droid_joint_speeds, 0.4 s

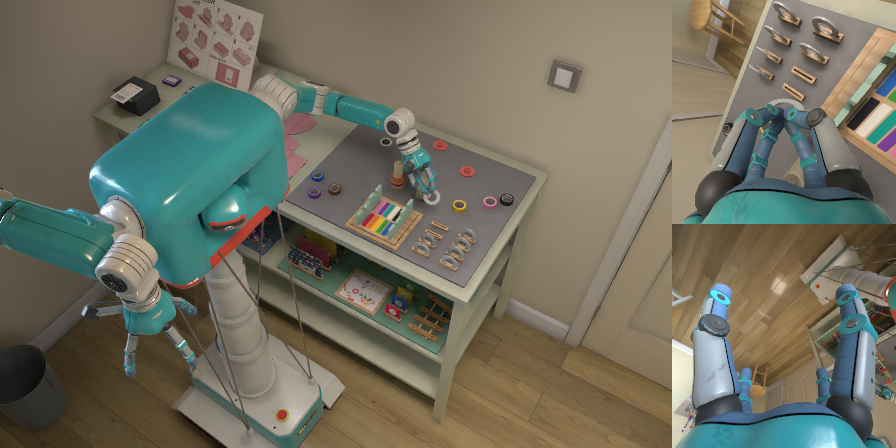R joints 5 146 7 108 -33 83 107, 317 -385 509, 0 0 -100, 0 100 0, 126, tips 0 -73 123, 72 0 123, 0 72 123, -72 0 123. L joints -22 49 19 112 -115 59 -111, 358 519 134, 61 -16 -78, -29 -96 -3, 2, tips 0 7 123, 8 0 123, 0 -8 123, -8 0 123. Torso joints 591. Base. Camera 913 -646 1443, -40 52 -75, 81 58 -3

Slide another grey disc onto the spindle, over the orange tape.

[0.00, 0.00, 0.00, 0.00, 0.00, 0.00, 0.00, 0.00, 0.000, 0.000, 0.000, 0.000, 0.000, 0.000, 0.000, 0.000, 0.000, 0.000, 0.000, 0.000, -0.31, -0.27, 0.39, -0.01, 0.44, -0.19, -0.01, 1.00, 0.000, 0.000, 0.000, -0.001, 0.003, -0.003, 0.000, 0.000, 0.000, -0.001, 0.003, 0.001, 0.000, 0.000, 0.000, 0.000]
